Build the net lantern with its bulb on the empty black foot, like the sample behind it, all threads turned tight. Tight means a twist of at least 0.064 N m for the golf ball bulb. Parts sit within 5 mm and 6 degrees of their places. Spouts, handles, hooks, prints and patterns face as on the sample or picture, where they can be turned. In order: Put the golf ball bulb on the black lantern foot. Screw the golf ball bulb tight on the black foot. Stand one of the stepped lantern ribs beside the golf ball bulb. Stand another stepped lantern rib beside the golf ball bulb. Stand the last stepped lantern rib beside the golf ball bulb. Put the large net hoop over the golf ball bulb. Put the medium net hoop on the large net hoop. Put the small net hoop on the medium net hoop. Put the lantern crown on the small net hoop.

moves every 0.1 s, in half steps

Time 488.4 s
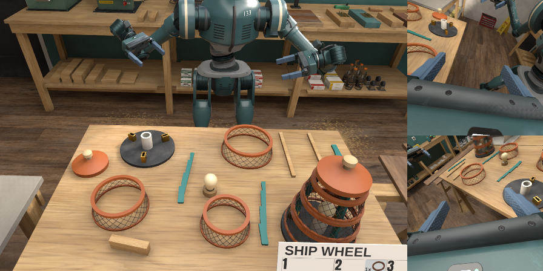C539 R447625529572535440434510426110e413655617 L575627518405530502499493600110e643649579

hold
R500494500 L500494500
R500480500e500482500 L500480500e500482500
R500464500e500464500 L500466500e500464500
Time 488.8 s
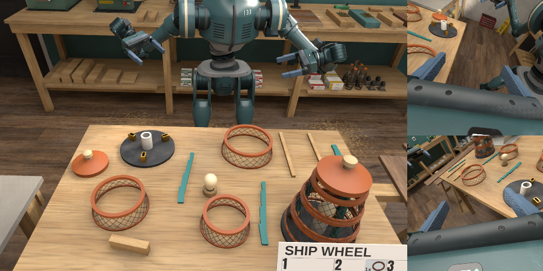C539 R447624529572535440434510426110e413654617 L575625518405530502499492600110e643648579

R500458500e501456502 L500458500e500456502
R500466500e501464502 L500466500e500462502
R500482500e501478502 L500480500e500478502
hold
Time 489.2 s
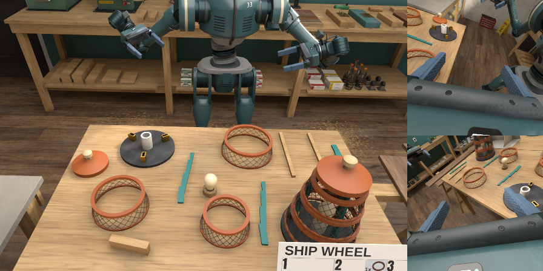C539 R447617529572535440434510426110e413646617 L575618518405530502499493600110e643640579

R500500500
hold
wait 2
B501498500
B504495499
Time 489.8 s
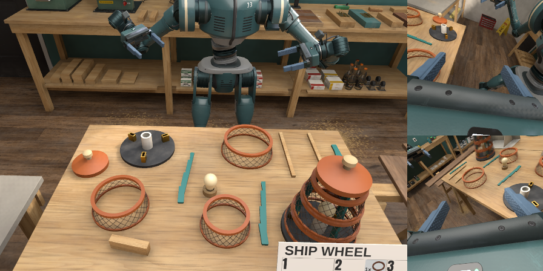C539 R447617529572535440434510426110e413646617 L575618518405530502499493600110e643640579

B508490498
B513484497
B516479496
B520475496
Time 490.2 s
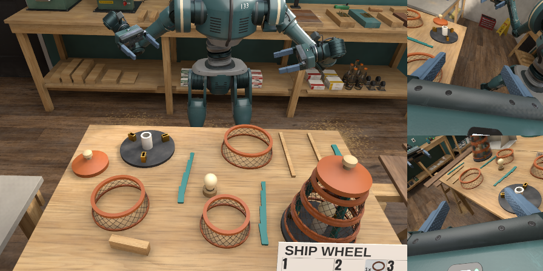C539 R440616524572535439433510426110e407646613 L568618512405530502500493600110e637640573

B522471495
B525468494
B527465494
B529463494
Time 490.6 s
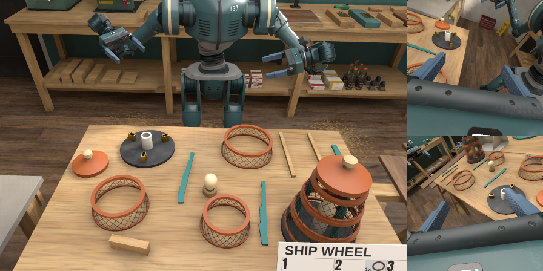C539 R426616515571535438432510427110e395646604 L554618501405530504502493600110e624640560

B530462493
B530461493
B530462493
B529462494
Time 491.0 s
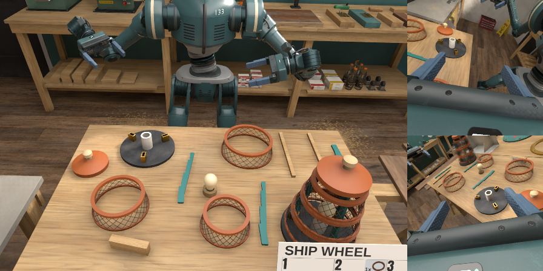C539 R409617503570535437431510429110e380646593 L537618487405530506504493600110e608640545

B528463493
B526466494
B525469494
B522472495
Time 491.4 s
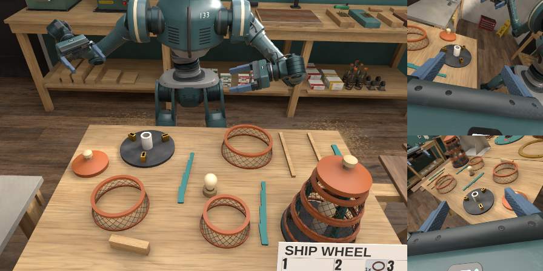C539 R393617493568535436429510430110e365646583 L520618474405530507505493600110e593640531

B519475496
B515480497
B512485497
B508490498
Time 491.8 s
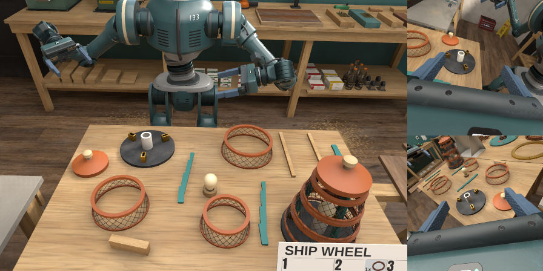C539 R383617487568535435429510431110e357646578 L510618467405530508507493600110e583640523

hold
hold
hold
hold
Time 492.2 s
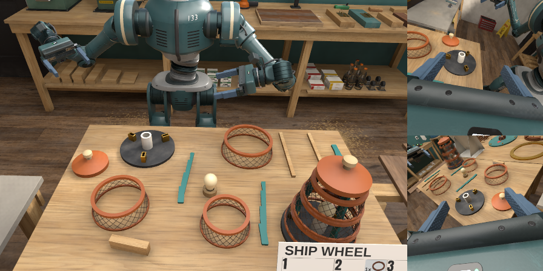C539 R383616486568535435428510431110e356646577 L510618466405530509507493600110e582640522

hold
hold
hold
R511504486500500502460
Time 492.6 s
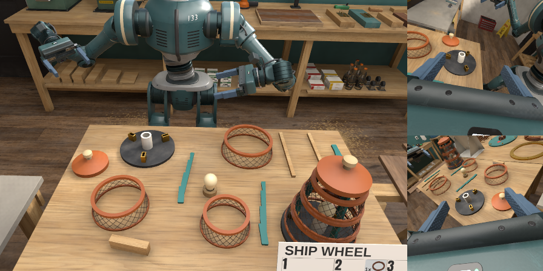C539 R383617486568535435428510431110e356646577 L510618466405530509507493600110e582640522

R526512469501500502500
R543518448503498505500
R554524435505498505500
R566528421504498507500
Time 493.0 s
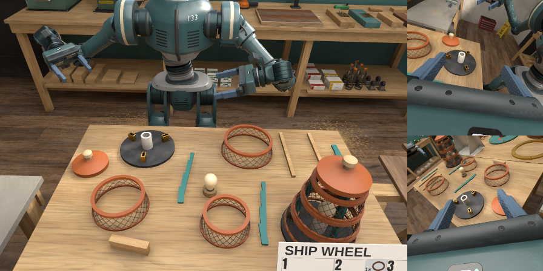C539 R390620476567538437429509430079e351642572 L510618466405530509507493600110e582640522

R569530413504500507500
R564528418503500507500
R556524429503500507500
R550522436503500507500e475438432
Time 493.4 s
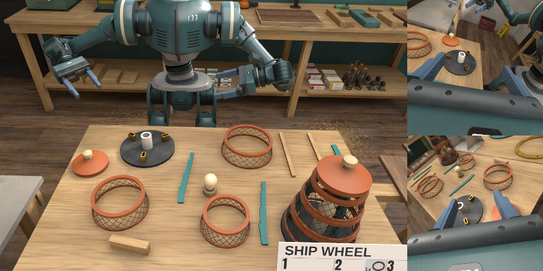C539 R403625462566542438429508430070e343629559 L510618466405530509507493600110e582640522

R547522441503500505500e494472429
R546522443503500505500e516516424
R553524440503500505500
R567528433503500507500
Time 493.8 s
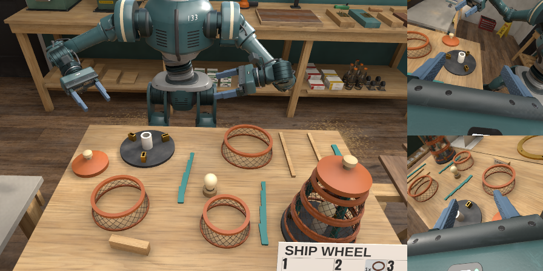C539 R415631448565547440430506429070e345629543 L509618466405530509507493600110e582640522

R583530427504498507500
R595532426504498507500
R600534431504498509500
R602534440504498509500
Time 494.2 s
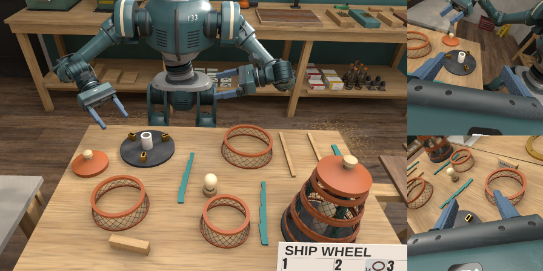C539 R434637433563553443431504428070e359638521 L510618466405530509507493600110e582640522

R603534444504498509500
R608534449504498507500
R613534454504498507500
R615534463504498507500
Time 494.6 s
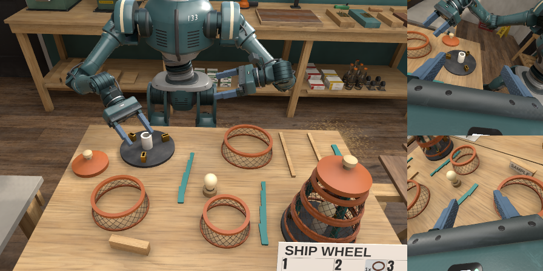C539 R456644422561558446432503427070e377640506 L510618466405530509507493600110e582640522

R618534468504498507500
R617532472504498507500
R617532474504498507500
R617532474504498507500
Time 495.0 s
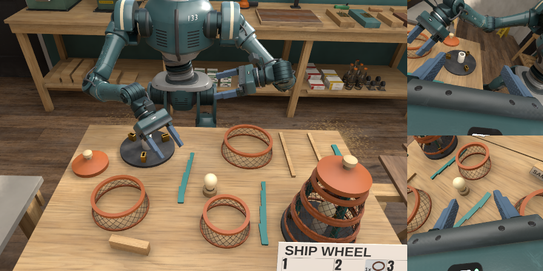C539 R478650417559563449433501425070e397639496 L510618466405530509507493600110e582640522

R615532473504498507500
R602532478504498507500
R582534484503500505500
R550536489501500502500
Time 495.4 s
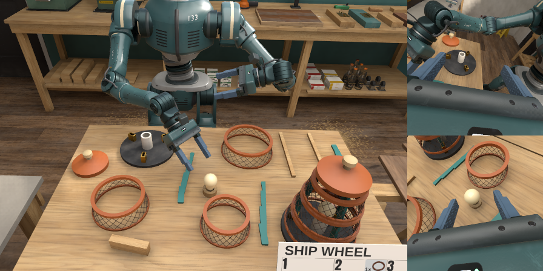C539 R502658412556568452435500424070e418634491 L510618466405530509507493600110e582640522

R524534495
R507524497
R502510500
hold
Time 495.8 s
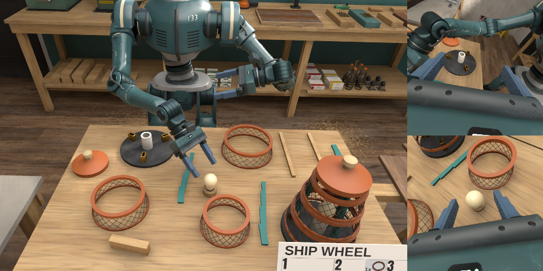C539 R505663411555568452435500424070e421634491 L510618466405530509507493600110e582640522

hold
R507514497502500500500
R514528495
R518540492
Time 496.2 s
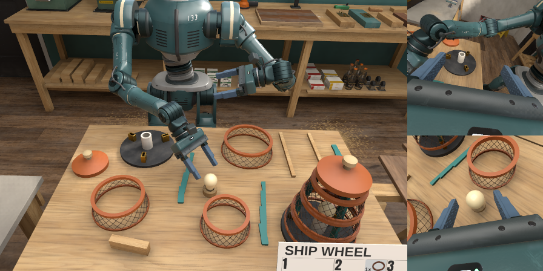C539 R506665411555568453435500424070e423634491 L510618466405530509507493600110e582640522

R519544490
R517540490
R517534490
R515530489
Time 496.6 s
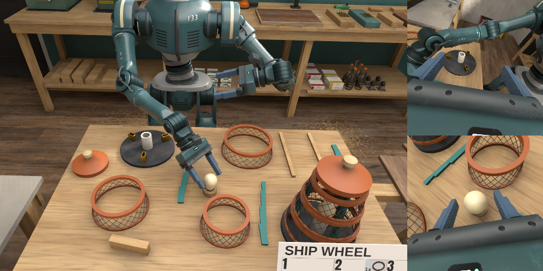C539 R509673409555569453435500424070e430634492 L510618466405530509507493600110e582640522

R511524490
R506512493
hold
R500500500
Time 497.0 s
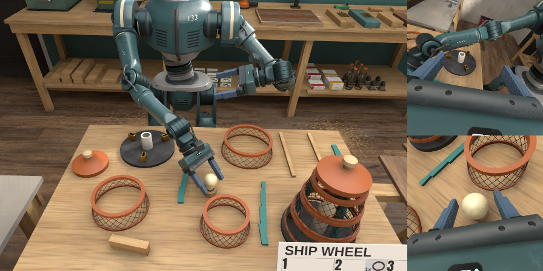C539 R512677408556568453435500424070e434632493 L510618466405530509507493600110e582640522

R500502500500500500497
hold
R500500500500500500497
R500500500500500500497
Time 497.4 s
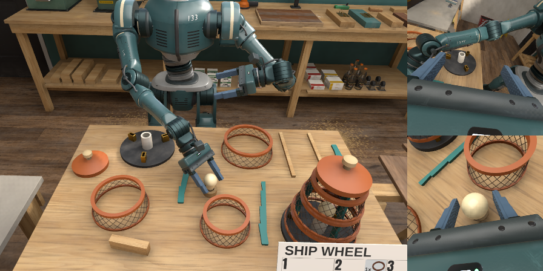C539 R512677408556568453435500424066e435632493 L510618466405530509507493600110e582640522

R500502500500500500497
R500500500500500500497
R500500500500500500497
R500500500500500500497
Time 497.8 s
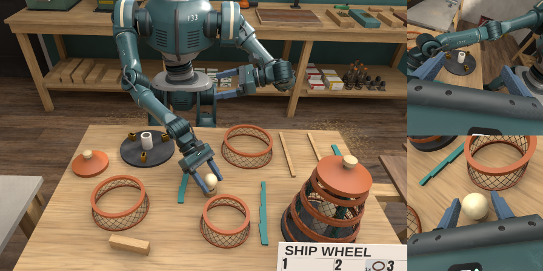C539 R512677408556568453435500424060e435632493 L510618466405530509507493600110e582640522

R500500500500500500497
R500500500500500500497
R500500500500500500497
R498500500500500500497
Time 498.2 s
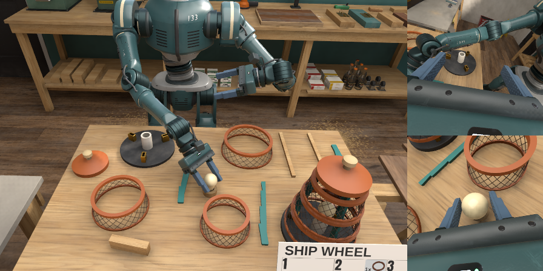C539 R512677408556568453435500424054e435632493 L510618466405530509507493600110e582640522

R500500500500500500497
R500500500500500500497
R500500500500500500497
R500500500500500500497
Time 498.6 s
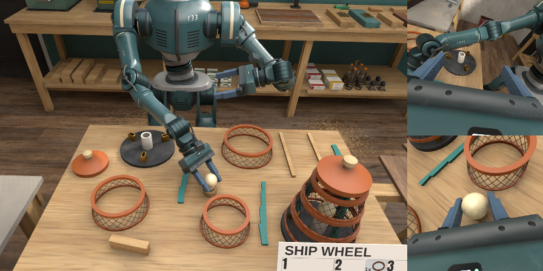C539 R512677408556568453435500424048e435632493 L510618466405530509507493600110e582640522

R500500500500500500497
R500500500500500500497
R500500500500500500497
hold
R500500500500500500497
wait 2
R500480500
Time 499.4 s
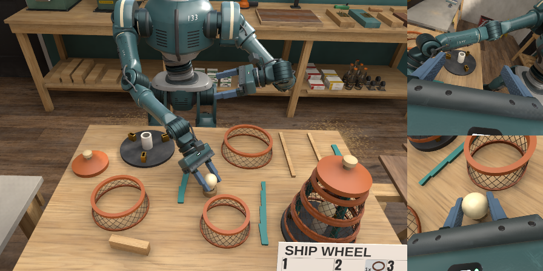C539 R512677408556568453435500424044e435632493 L510618466405530509507493600110e582640522

R498460501
R487442511500498500500
R471442528502496500500e439518496
R443454552502494500500e408540507
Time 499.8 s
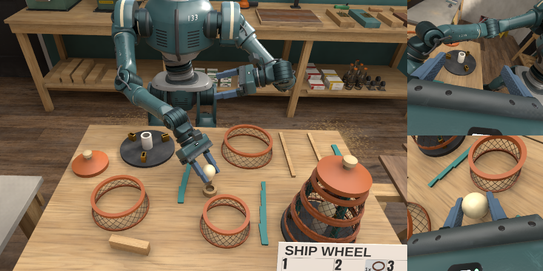C539 R509667410556569453436500423044e427633491 L510618466405530509507493600110e582640522

R420472572500490500500e384552520
R407482583500488500500
R404482585500486500500
R407480583502486500500
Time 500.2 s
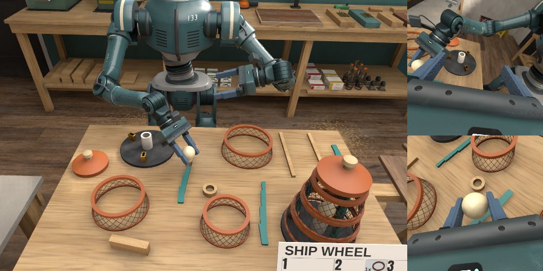C539 R493662423559568456440500420044e402642497 L509618466405530509507493600110e582640522

R406482585502488500500
R406482585502488500500
R405482583500486500500
R405480583500486500500
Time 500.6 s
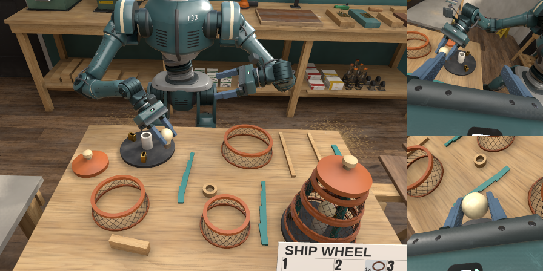C539 R471657443562568462449500414044e380644507 L510618466405530509507493600110e582640522

R409482582500488500500
R419484574502488500500
R430490562502490499500
R454506541
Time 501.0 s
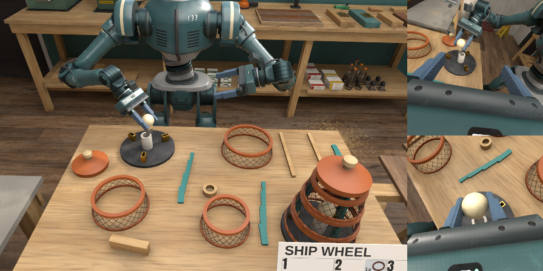C539 R453654458565568467455500411044e362640520 L510618466405530509507493600110e582640522

R474520523500496500500
R490516508
hold
hold
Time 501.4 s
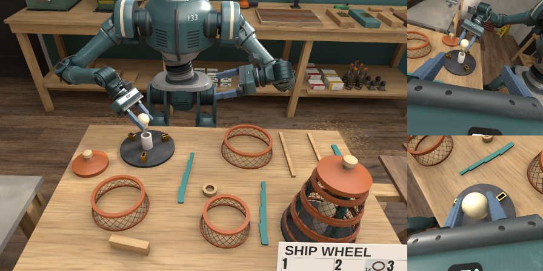C539 R450657461566568468457500410044e358639525 L510618466405530509507493600110e582640522

hold
R500510498500500498500
R502518499501500496500
R502520499
R500518500
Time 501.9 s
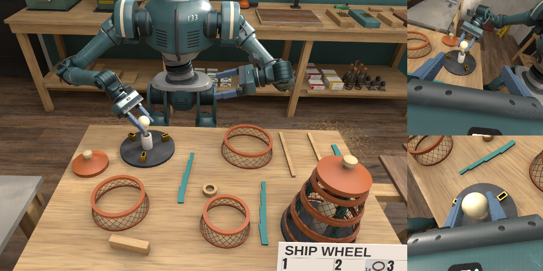C539 R450659460567567469457501410044e358640526 L510618466405530509507493600110e582640522

R500516500
R500516500
R500516500
R500516500500502500500
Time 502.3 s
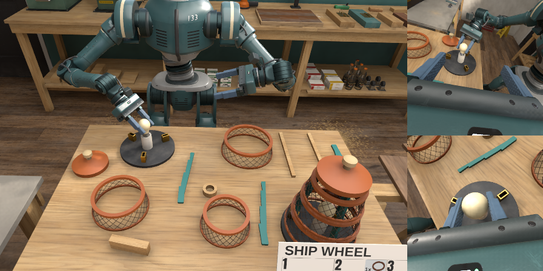C539 R450663460567567469457501410044e358641527 L510618466405530509507493600110e582640522

R499508498500510500500
R497502495500520500500
R496504493500532500500
R496504493502542500500e515528514
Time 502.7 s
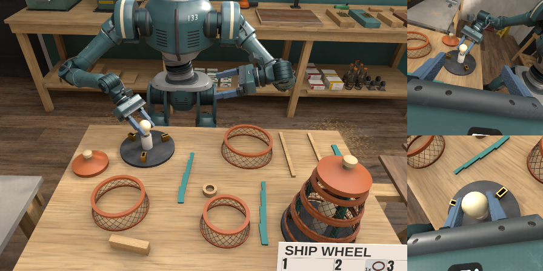C539 R450664460564567463449501414044e359643529 L510618466405530509507493600110e582640522

R494506492502554500497
R492506492502564500500
R490506491502572500500
R492504492502574500500e556540480
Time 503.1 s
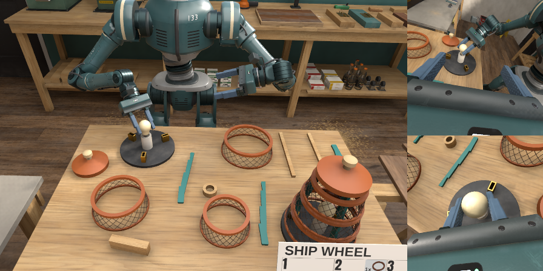C539 R449664459540568438415501447044e367653531 L510618466405530509507493600110e582640522

R494504492502558499500e507468436
R495504495502540499500e467400404
R493504496502530499500e467382404
R491504496502528500500e491406424
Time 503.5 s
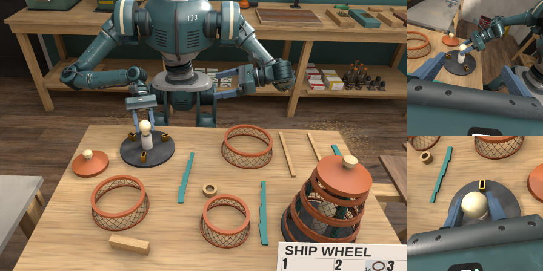C539 R448664458518568429403502477044e365639515 L509618466405530509507493600110e582640522

R489504495502528500500e509438443
R489504495500530500500e521462456
R487504495500546500500e546484451
R484504496502566500500e574490439
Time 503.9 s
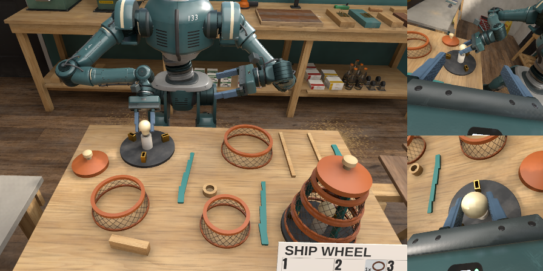C539 R447664458502568427400503500044e370631504 L510618466405530508507493600110e582640522

R482504498504578501500e590478433
R482504500503582503500e592462433
R484504500501576502500e585432436
R483504502500572502500e576402440
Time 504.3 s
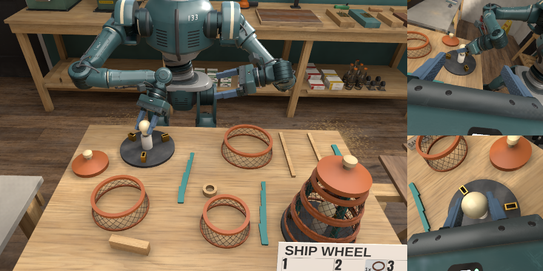C539 R445664459464570438414502551044e389623491 L510618466405530509507493600110e582640522

R485502503500562500500e566406456
R487500501500552500500e553434473
R487500501500538500500e536458486
R490500500500526502500e520474492
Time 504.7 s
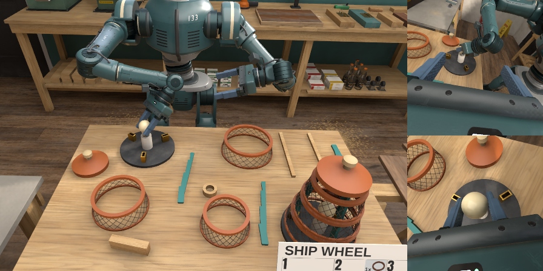C539 R444664460444570455438502578044e400609484 L510618466405530509507493600110e582640522

R492500500500516502500e511486496
R492500498
hold
hold
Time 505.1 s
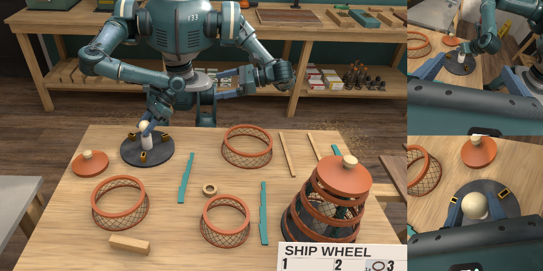C539 R444664460441569458443501582044e402607483 L510618466405530509507493600110e582640522

R492500498500502500520
hold
hold
hold
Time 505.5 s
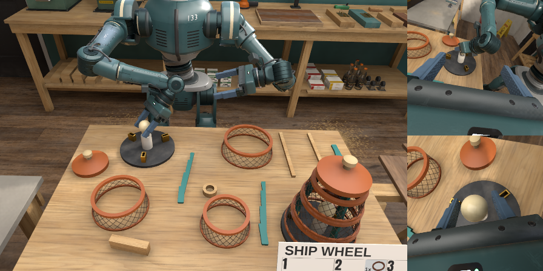C539 R443665460441569459444502583064e402607483 L509618466405530509507493600110e582640522

R502500500507496496500
R504504501522488485500e473468502
R505506503541474473500e455446506
R509506506558456464500e428454516
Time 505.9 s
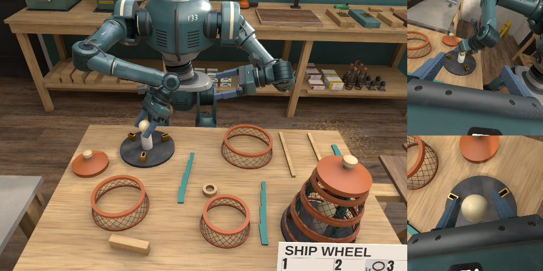C539 R443665460452580465436495577064e397601484 L510618466405530509507493600110e582640522

R510506509565438460500e414478525
R511506507560422461500
R511502505552408463500e429518531
R509500504540394468500e447524527
